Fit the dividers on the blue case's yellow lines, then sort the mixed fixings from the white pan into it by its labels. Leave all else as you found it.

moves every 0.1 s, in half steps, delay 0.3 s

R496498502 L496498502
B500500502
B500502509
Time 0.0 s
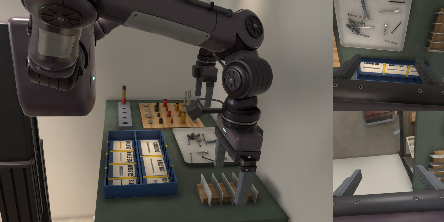C522 R539585372500600500483500599110e468498352 L539584491500600500516500401110e484500541

B499504517
L498500506 B498505526
B498506534
B497508542
B497510549
B496511555
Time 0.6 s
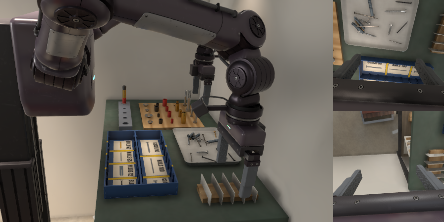C522 R543585381500600500477500597110e475498358 L536584500500600500522500403110e476500548

B496512561
B495513567
B495514571
B495514574
B495515577
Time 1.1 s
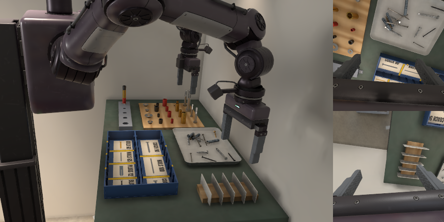C522 R554585415500600500458500591110e493498380 L522584530500600500542500409110e452500565

B494515580
B494516580
B494516580
B494515579
B495514578
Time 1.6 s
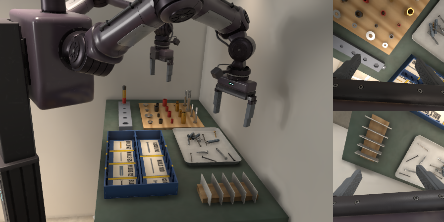C522 R556585465500600500433500574110e508498414 L492584566500600500567500426110e415500579

B495514575
B495514571
B495513567
B496512561
B497511555
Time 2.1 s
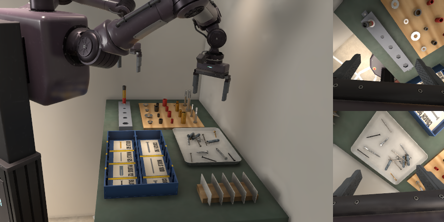C522 R544585515500600500414500551110e513498451 L453584591500600500586500449110e376500581

B497510549
B497508542
B498506534
B498505526
B499504518
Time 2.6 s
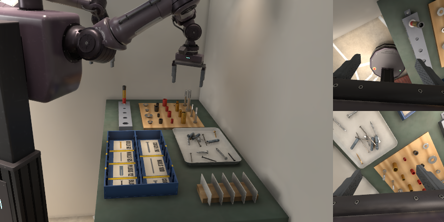C522 R524585549500600500404500529110e510498477 L418584603500600500595500470110e349500576

R498498499 B500502509
hold
hold
hold
hold
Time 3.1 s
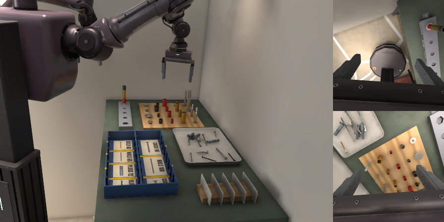C522 R518585557500600500403500524110e508498484 L408584604500600500597500476110e341500573

hold
hold
hold
hold
hold
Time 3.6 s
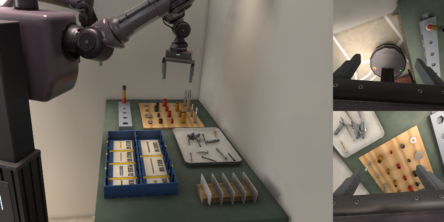C522 R518585557500600500403500524110e508498484 L409584604500600500597500476110e341500573

R497494497 L497496497
R497486497e499488507 L497486497e504490501
R497472497e499474507 L496474499e506476502
R497462497e499462507 L496462499e507464501
R497452497e498456509 L497454497e506460500
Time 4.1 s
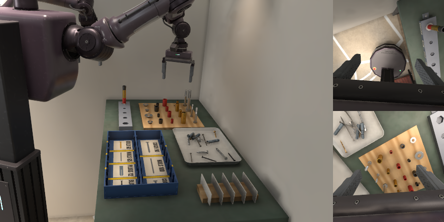C522 R518584557500600500403500524110e508497484 L409583604500600500597500476110e341499573

R497446497e496454507 L497446497e507458498
R497452497e496456507 L497452497e506460500
R497458497e499460507 L497460497e507462501
R497460497e501460508 L497462497e507464501
R497460497e499460510 L497460497e507462501
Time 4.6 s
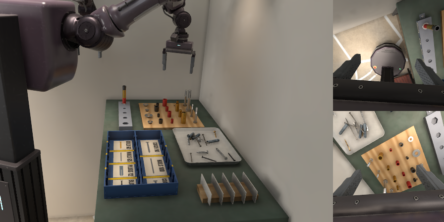C522 R518572557500600500403500524110e508485484 L409571604500600500597500476110e341488573

R497458497e499458510 L497458497e507462501
R497458497e501458508 L497460497e506462502
R497458497e501458508 L496458499e506462502
R496456499e498456509 L496456499e507460501
R496458499e498458509 L497458497e507462501
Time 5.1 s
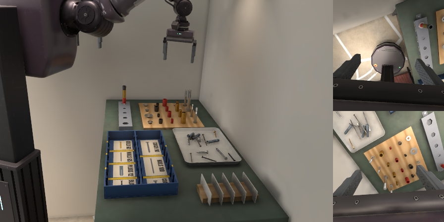C522 R518561557500600500403500524110e508474484 L409560604500600500597500476110e341477573

R497458497e499460507 L497462497e507462501
R497462497e501462508 L497464497e506464502
R497470497e502464510 L497472497e507468504
R497484497e502478510 L497484497e506482502
hold
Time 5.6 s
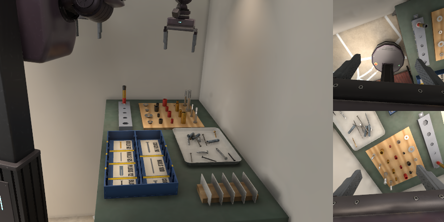C522 R518550557500600500403500524110e508462484 L409549604500600500597500476110e341465573

hold
hold
hold
hold
R498496496
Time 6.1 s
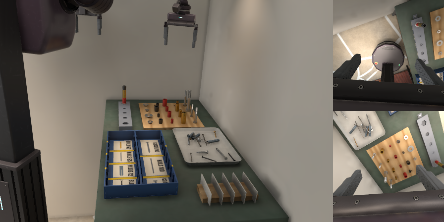C522 R518547557500600500403500524110e508460484 L409547604500600500597500476110e341463573

R502498494
R508502491500498497500
R514504483500496494500e497494500
R521506479500494494500e495492496
R528506474499492492500e495492493
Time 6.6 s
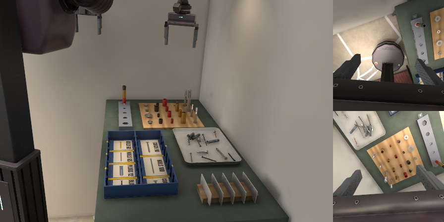C522 R519548556501600500403501523110e509460483 L409546604500600500597500476110e341463573

R535510467499490489500e495492490
R540512461499488489500e493492486
R542512455496488489500e493494483
R546514447496488489500e493494481
R549518442496486489500e494494476
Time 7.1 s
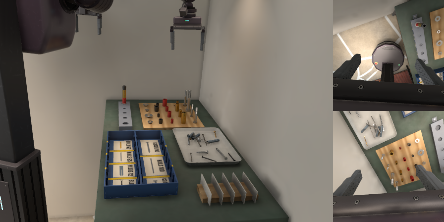C522 R528551549509600499401509515110e507458478 L409546604500600500597500476110e341463573

R548520433495484488500e494496473
R546522426495484488500e494498471
R543524421494486489500
R538528417494486489500
R533532414492484491500e495506463
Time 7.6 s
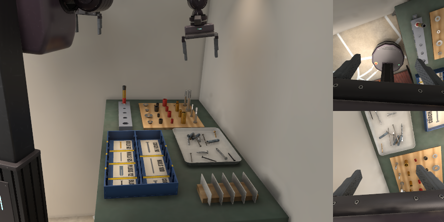C522 R542557532519598497402519500110e505457469 L409546604500600500597500476110e341463573

R525534410492484493500e495510461
R519530405493488496500e490508457
R513522397492494501500e484504454
R504516389493496505500e479502455
R494518388496498507500e476504452
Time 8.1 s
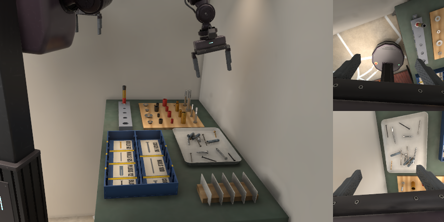C522 R552566508526596494404525485110e502457457 L409546604500600500597500476110e341463573

R486522392498500509500e476506452
R478528398499502510500e477510456
R470532407501502511500e477514456
R462534416501500511500e477518456
R457536425502500513500e477520459
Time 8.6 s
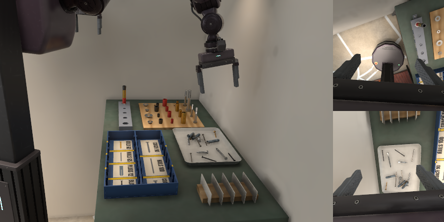C522 R550572479520598491403518483110e494458443 L409546604500600500597500476110e341463573

R452538434505500512500e479520463
R451536444506500511500e480516469
R452534455505500510500e484518473
R455530463505500510500e486520474
R458528472505500510500e489518479
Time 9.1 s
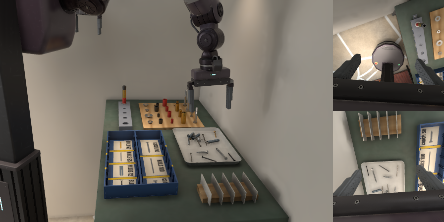C522 R539583459508600495402507484110e487463432 L409546604500600500597500476110e341463573

R466524478505500507500e490516484
R472518483505500504500e492512488
R478510489503500503500e497510492
R487504494
hold
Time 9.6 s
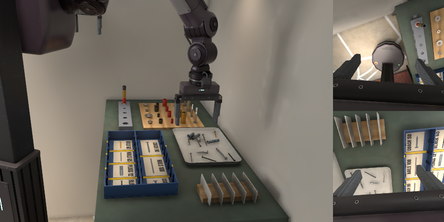C522 R529591452501600500401501484110e482467426 L409546604500600500597500476110e341463573

hold
hold
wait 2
R495496496
hold
hold
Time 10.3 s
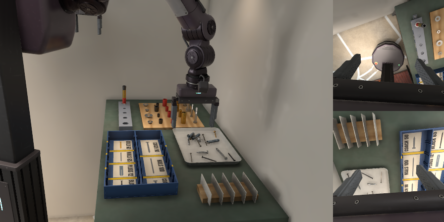C522 R528592451500600500401500484110e482467425 L409546604500600500597500476110e341463573

R498502499500500500460
R506520487500500500460
R517542475500500500460
R527568460
R535586448
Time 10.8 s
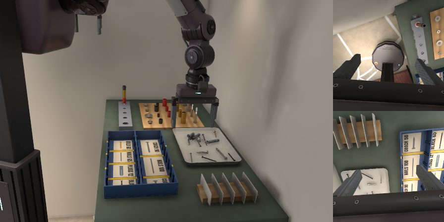C522 R528593450500600500401500484110e483468425 L409546604500600500597500476110e341463573

R537590445500500500460
R536584449500500500460
R527564460498500499460
R517542472498500499460e519538509
R506518484501500498463
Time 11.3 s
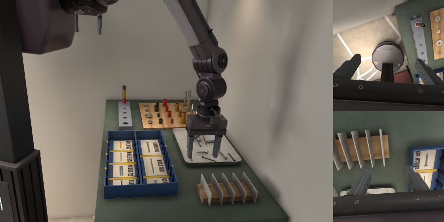C522 R539618436499600500401499484062e496483429 L409546604500600500597500476110e341463573

R500502494
R497498497498500499500
hold
hold
hold
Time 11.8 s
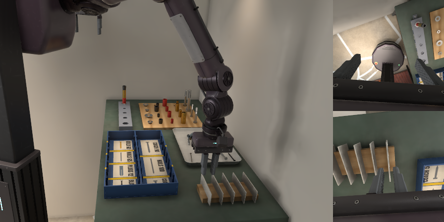C522 R540622434500600500401500484018e498489430 L409546604500600500597500476110e341463573

hold
hold
hold
hold
hold
R496500499
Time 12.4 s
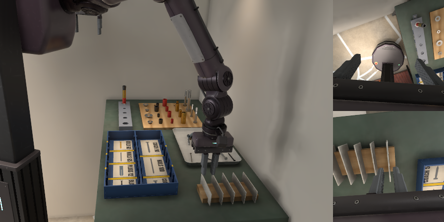C522 R541622434500600500401500484018e498489430 L409546604500600500597500476110e341463573

hold
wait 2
R498516499
R498536496
R498548499
R501548498e512546508
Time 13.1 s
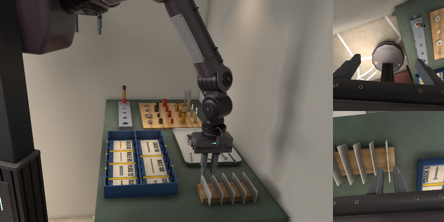C522 R540623434500600500401500484018e499490430 L409546604500600500597500476110e341463573

R505536497e477564472 Le503504500
R497526497e454572455
R489522498e470556474
R491512498e491526495
Re502508501
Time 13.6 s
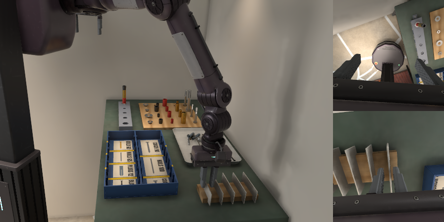C522 R542635433500600500401500484018e496504426 L409546604500600500597500476110e341463573

hold
R499498502500500500482
hold
R497498497
hold
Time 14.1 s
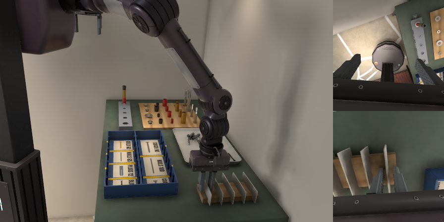C522 R540637433500600500401500483018e495508425 L409546604500600500597500476110e341463574

hold
hold
hold
hold
hold
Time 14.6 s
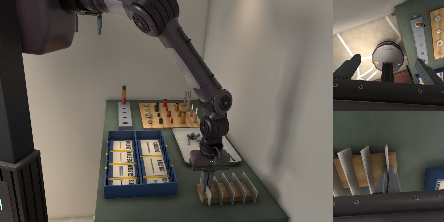C522 R540637433500600500401500483002e495508425 L409546604500600500597500476110e341463574

R498474499
R497450500
R493432502500496500500
R484428512500488500500
R459450544502462501500
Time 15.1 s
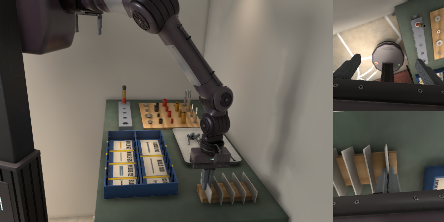C522 R540632434500600500401500484002e493503424 L409546604500600500597500476110e341463574

R434478575502436501500e496462502
R422494592500424500500e506474508
R418498593500420500500e517480517
R417500595502420501500e526484522
R417500595502420501500e533494529
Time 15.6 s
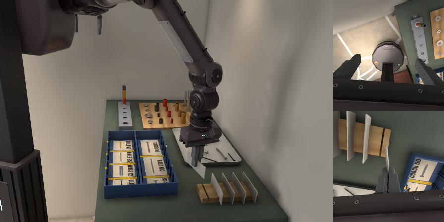C522 R528621448500600499417499444002e491491423 L409546604500600500597500476110e341463573

R417498592502420501500e541502538
R418500590502420501500e546510545
R423500584503426500500e544518547
R435500574501438498500
R455512548500458500500
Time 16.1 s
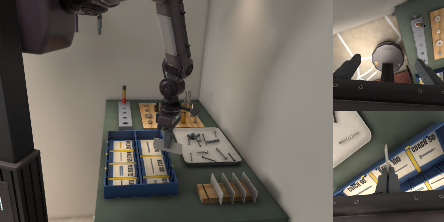C522 R506621475499600500481499402002e500490432 L409546604500600500597500476110e341463573

R475524523500478500500e538518554
R489520506e525504538
R497506500502498501500
hold
hold
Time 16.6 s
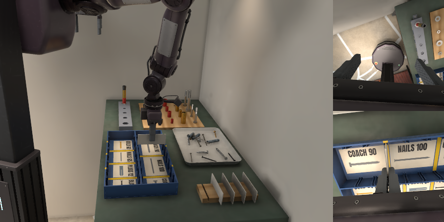C522 R495625487500600500516500401002e510494444 L409546604500600500597500476110e341463573

hold
R497502500
R499504502
R500506500
R498508499
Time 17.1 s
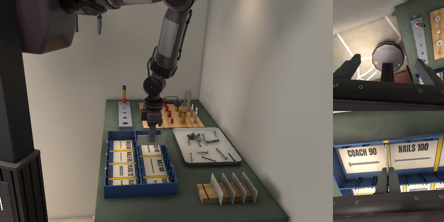C522 R495625487499600500516500401002e510494445 L409546604500600500597500476110e341463574

R498510496e510506519
R497510497e513500525
R496510499e510506519
R497510500
R498510499
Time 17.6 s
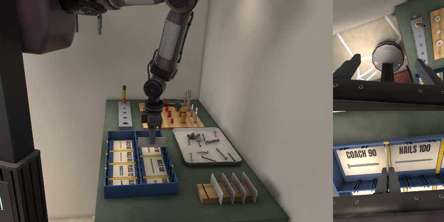C522 R495628487499600500516500401002e513494448 L409546604500600500597500476110e341463573

R497508497
R497510497e508508521
R498510499e510504522
R497510500
R497510500
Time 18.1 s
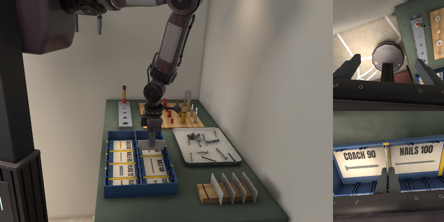C522 R495631487499600500516500401002e514496452 L409546604500600500597500476110e341463573

R497510497
R497510497
R496508499
R496508499
R497510497
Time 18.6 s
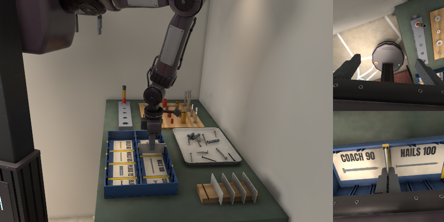C522 R495634487499600500516500401002e516498455 L409546604500600500597500476110e341463573

R497510497
R496508499
hold
hold
hold
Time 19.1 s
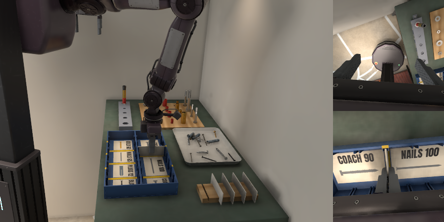C522 R495637487500600500516500401002e517500458 L409546604500600500597500476110e341463574

R498498499500500500500
hold
hold
hold
R498500499500500500516
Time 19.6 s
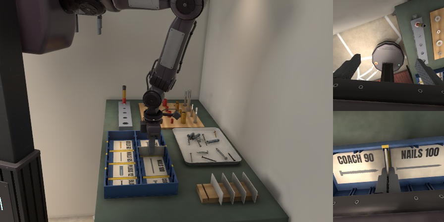C522 R496637487500600500516500401002e517500458 L409546604500600500597500476110e341463574

hold
hold
hold
hold
hold
R497492497
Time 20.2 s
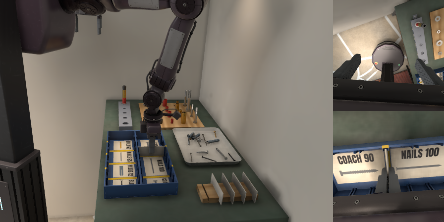C522 R496637487500600500516500401011e517500458 L409546604500600500597500476110e341463573

R496474499
R497454497500502500500
R505434491500506500500
R520428477500518500500
R550454448500544500500e457454436
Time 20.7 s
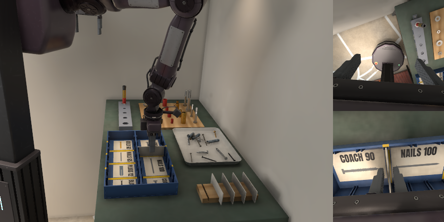C522 R496632487500600500516500401018e515496453 L409546604500600500597500476110e341463574

R577484421500566500500e461468447
R589496410500576500500e468480461
R592498410500576500500e475490470
R591500412500576500500e480500474
R588500412500576500500e486508480
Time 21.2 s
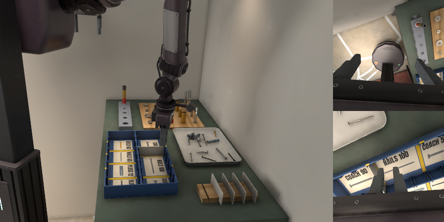C522 R511622471500600500470500405018e504485438 L409546604500600500597500476110e341463573

R588498409498578499500e490516484
R585496412498576499500e496524489
R578498423500568500500e503526497
R566498433500556500500e506530500
R549498450498542499500
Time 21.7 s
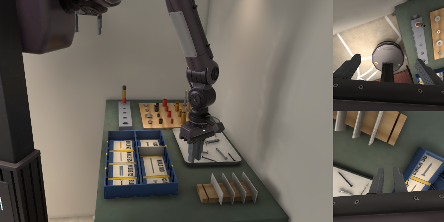C522 R537622447499600500413499450018e500487432 L409546604500600500597500476110e341463574

R532498467498528499500
R514498483498514499500
hold
hold
hold
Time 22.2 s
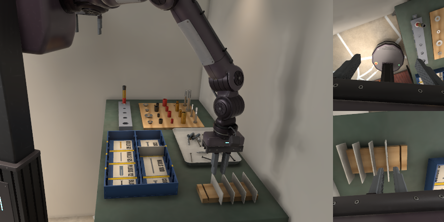C522 R549622435499600500401499484018e501493432 L409546604500600500597500476110e341463574

R497518497
R497538497
R497542500
R501538498e498548496 Le506500500
R501536498e473572473
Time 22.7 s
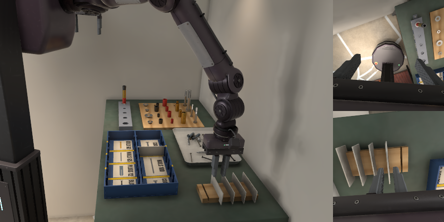C522 R549626435500600500401499484018e503496433 L409546604500600500597500476110e341463574

R497536497e464584471
R491528498e472564483
R492514501e490534496
hold
hold
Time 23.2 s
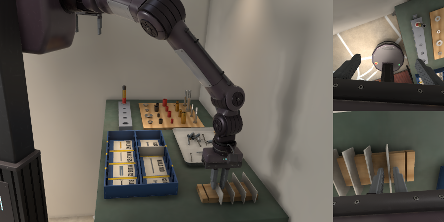C522 R549637435500600500401500484018e497513428 L409546604500600500597500476110e341463574

R500496500500500500482
hold
R497498497
hold
hold
